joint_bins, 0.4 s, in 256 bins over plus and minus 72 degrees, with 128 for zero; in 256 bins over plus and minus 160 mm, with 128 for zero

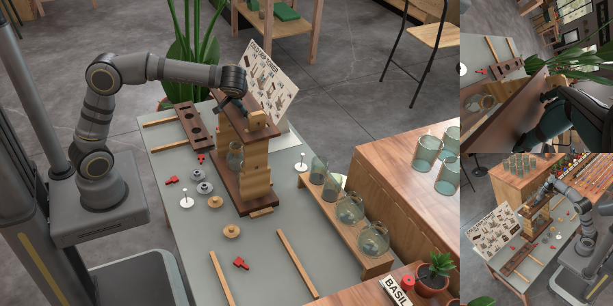R joints -15 17 -37 87 55 79 -130, 520 4 317, 42 2 -91, -1 100 1, 51, tips 14 -4 105, 13 83 105, 6 38 53. Torso joints 468. Base. Camera 169 -904 1011, 24 70 -67, 94 -34 -3

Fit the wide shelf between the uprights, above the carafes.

130 131 131 141 133 118 114 114 128 128 128 128 128 128 128 128 128 128 128 128 128
